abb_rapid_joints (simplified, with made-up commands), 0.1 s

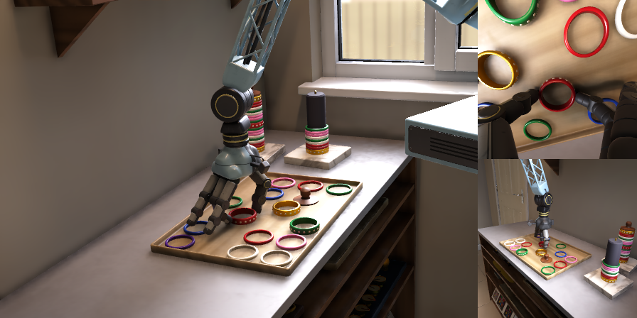R joints -49 45 -6 110 10 25 -57, 504 430 27, 0 0 -100, -4 100 0, 65, tips 0 -46 171, 30 120 161, 0 43 171, -30 124 157. Torso joints 523. Camera -699 1263 671, 78 -54 -33, -59 -80 -8
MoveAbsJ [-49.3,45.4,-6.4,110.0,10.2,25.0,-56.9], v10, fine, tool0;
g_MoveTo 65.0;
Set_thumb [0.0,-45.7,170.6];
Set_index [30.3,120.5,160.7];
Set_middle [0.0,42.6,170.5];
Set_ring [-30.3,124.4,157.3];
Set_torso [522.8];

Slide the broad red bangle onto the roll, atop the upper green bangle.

g_MoveTo 49.1;
Set_thumb [0.0,-41.7,171.5];
Set_index [30.3,115.4,164.8];
Set_middle [0.0,34.7,170.1];
Set_ring [-30.3,115.7,164.5];
